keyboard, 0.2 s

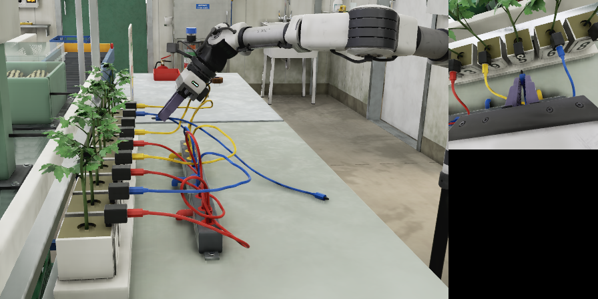R -137 300 1277, -64 77 -9, -13 0 99, 10. Base. Camera 432, 0 29 96, 100 -2 0

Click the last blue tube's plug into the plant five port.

> a15 f4 s2 x10
